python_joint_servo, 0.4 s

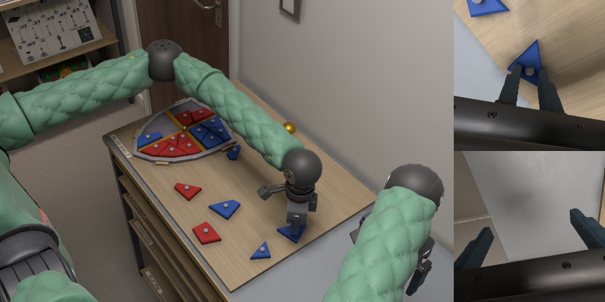R joints -7 115 14 108 114 -87 22, 622 -582 272, 0 0 -100, 0 100 0, 110. L joints 94 0 -94 88 -86 86 -137, 675 -295 50, 0 0 -100, 71 71 0, 25. Torso joints 517. Base. Camera 83 -834 1084, 42 58 -70, 81 -59 -1
right.servo_j([-0.125, 2.000, 0.239, 1.886, 1.995, -1.523, 0.385])
right.gripper.move(0.110)
left.servo_j([1.638, 0.002, -1.648, 1.539, -1.508, 1.493, -2.396])
left.gripper.move(0.025)
torso.move(0.517)
base.move(0.000, 0.000, 0.000)

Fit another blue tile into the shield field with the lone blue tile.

left.servo_j([1.629, 0.001, -1.656, 1.537, -1.516, 1.486, -2.396])
left.gripper.move(0.000)
